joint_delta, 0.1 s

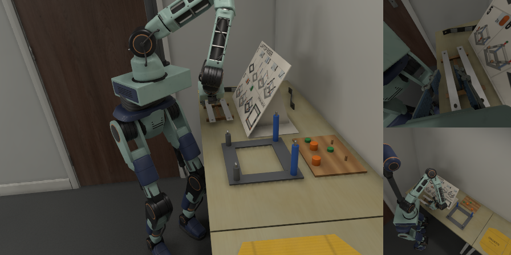R joints -54 59 -48 133 69 86 -18, 185 182 74, -60 47 -64, 62 78 -1, 42. Torso joints 384. Base. Camera 1054 -613 566, -70 55 -46, 66 75 -11

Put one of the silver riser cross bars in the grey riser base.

R498502505503507496499500 B500500500
